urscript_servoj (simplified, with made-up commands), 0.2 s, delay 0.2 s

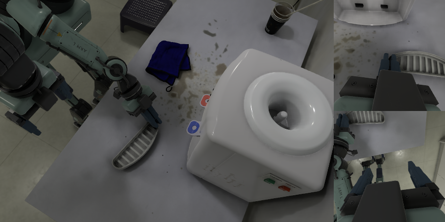R joints 10 2 12 94 -21 77 4, 329 -277 275, 0 0 -100, 0 -100 0, 94. L joints -72 84 -70 95 -54 -21 106, 501 -93 34, 72 -12 -68, -17 -99 -1, 7. Torso joints 277. Camera 637 -353 794, -15 38 -91, 86 50 7
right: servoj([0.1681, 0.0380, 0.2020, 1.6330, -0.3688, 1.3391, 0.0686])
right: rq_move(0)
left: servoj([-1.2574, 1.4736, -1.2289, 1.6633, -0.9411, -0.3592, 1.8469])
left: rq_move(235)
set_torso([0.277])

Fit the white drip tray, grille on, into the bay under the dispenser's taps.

right: servoj([0.1683, 0.0376, 0.2018, 1.6355, -0.3689, 1.3372, 0.0689])
left: servoj([-1.1740, 1.4560, -1.3172, 1.6349, -0.9430, -0.6889, 1.6102])
left: rq_move(255)
